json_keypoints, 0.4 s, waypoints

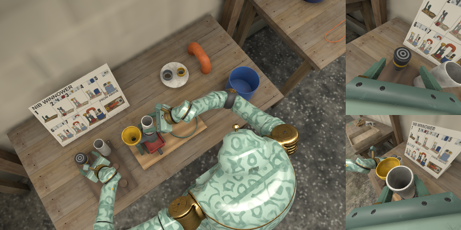R 481 161 322, 41 69 -59, 86 -51 -1, 49. L 544 474 129, 74 31 -60, 39 -92 2, 90. Base. Camera 111 283 1495, 27 -19 -94, -57 -82 0
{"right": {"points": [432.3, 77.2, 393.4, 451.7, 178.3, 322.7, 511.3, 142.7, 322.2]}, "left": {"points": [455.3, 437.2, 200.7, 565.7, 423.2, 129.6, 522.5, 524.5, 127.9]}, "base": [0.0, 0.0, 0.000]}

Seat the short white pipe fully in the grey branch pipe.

{"right": {"points": [431.8, 75.7, 381.7, 457.8, 173.8, 312.2, 503.9, 146.2, 311.4]}, "left": {"points": [454.3, 437.3, 200.7, 564.7, 423.3, 129.6, 521.5, 524.6, 127.9]}, "base": [0.0, -0.1, 0.000]}
